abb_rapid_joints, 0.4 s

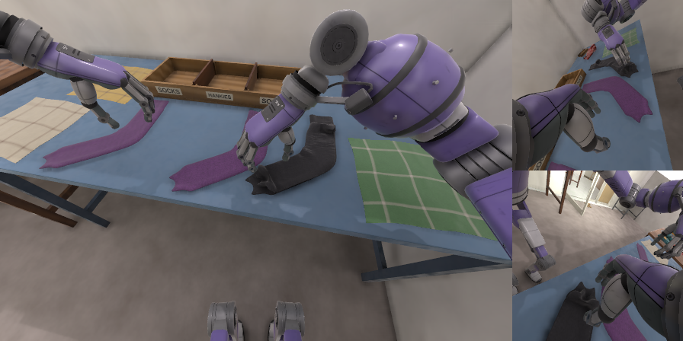R joints 102 34 -57 110 96 -88 -34, 435 -29 82, 2 -8 -100, -28 96 -9, 61, tips 15 9 124, 21 84 125, 4 85 125, -12 86 121. L joints 90 61 -29 100 100 -91 -33, 502 270 143, 0 0 -100, -40 92 0, 50, tips 15 -14 124, 21 -79 125, 4 -79 125, -12 -79 122. Torso joints 282. Base. Head 0 54. Camera 196 0 374, 59 0 -81, 0 -100 0
T_ROB_R: MoveAbsJ [102.0,33.6,-57.5,110.0,96.2,-87.7,-34.3], vmax, fine, tool0;
T_ROB_R: g_MoveTo 61.2;
T_ROB_R: Set_thumb [14.9,8.5,124.4];
T_ROB_R: Set_index [20.8,84.5,125.3];
T_ROB_R: Set_middle [4.1,84.9,125.4];
T_ROB_R: Set_ring [-12.4,85.6,121.1];
T_ROB_L: MoveAbsJ [90.1,61.2,-29.0,100.4,99.9,-90.8,-33.2], vmax, fine, tool0;
T_ROB_L: g_MoveTo 50.0;
T_ROB_L: Set_thumb [15.2,-14.3,124.3];
T_ROB_L: Set_index [20.9,-79.5,125.3];
T_ROB_L: Set_middle [4.0,-79.2,125.3];
T_ROB_L: Set_ring [-12.3,-79.3,121.7];
Set_torso [282.2];
Set_base [0.0,0.0,0.0];
Set_head [0.0,54.0];

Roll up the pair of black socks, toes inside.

T_ROB_R: MoveAbsJ [100.0,33.3,-57.9,108.8,96.8,-87.7,-39.8], vmax, fine, tool0;
T_ROB_R: Set_thumb [14.8,8.0,124.4];
T_ROB_R: Set_index [20.8,84.3,125.3];
T_ROB_R: Set_middle [4.2,85.6,125.3];
T_ROB_R: Set_ring [-12.5,86.2,121.1];
T_ROB_L: g_MoveTo 49.7;
T_ROB_L: Set_thumb [15.5,-14.1,124.3];
T_ROB_L: Set_index [20.9,-79.7,125.3];
T_ROB_L: Set_ring [-12.3,-79.5,121.8];
Set_base [0.0,0.1,0.0];
Set_head [-0.1,54.0];
